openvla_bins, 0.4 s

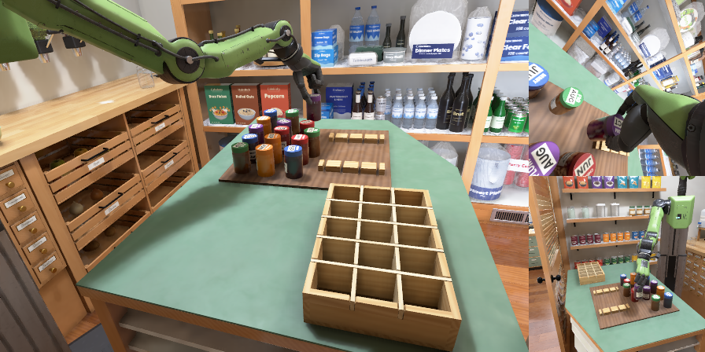R 148 -235 985, 36 90 25, 57 -42 71, 23, tips 15 20 124, 15 72 125, 6 44 66, -10 41 58. Base. Camera 1293, -8 -88 -46

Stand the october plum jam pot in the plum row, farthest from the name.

139 121 63 132 159 143 23 128 128 128 128 128 128 128 129 127 128 128 127 128 128 128
